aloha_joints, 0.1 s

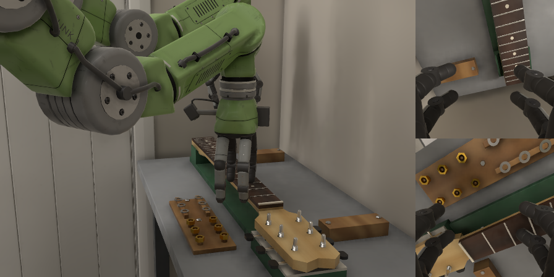R joints -41 -9 45 72 129 136 104, 389 64 941, 0 -1 -100, 42 91 -1, 85, tips 18 -54 147, 18 48 147, -18 47 147, -18 -47 147. L joints 28 1 53 59 118 150 75, 483 413 1018, -1 -1 -100, -97 25 0, 66, tips 19 41 146, 18 -41 146, -18 -41 146, -18 41 146. Torso joints 837. Base. Camera 159 -706 1222, 22 94 -24, 97 -23 0
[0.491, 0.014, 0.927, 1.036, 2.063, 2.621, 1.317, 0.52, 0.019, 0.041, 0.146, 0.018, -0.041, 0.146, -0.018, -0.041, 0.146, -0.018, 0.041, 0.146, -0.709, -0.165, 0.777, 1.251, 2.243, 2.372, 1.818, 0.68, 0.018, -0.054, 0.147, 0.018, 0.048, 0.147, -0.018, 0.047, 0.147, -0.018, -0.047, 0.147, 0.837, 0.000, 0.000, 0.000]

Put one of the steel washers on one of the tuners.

[0.490, 0.014, 0.900, 1.060, 2.083, 2.593, 1.332, 0.53, 0.019, 0.041, 0.146, 0.018, -0.042, 0.146, -0.018, -0.042, 0.146, -0.018, 0.042, 0.146, -0.809, -0.095, 0.720, 1.184, 2.320, 2.270, 1.650, 0.54, 0.018, -0.045, 0.146, 0.018, 0.036, 0.136, -0.018, 0.036, 0.135, -0.018, -0.035, 0.134, 0.837, 0.000, 0.000, 0.000]
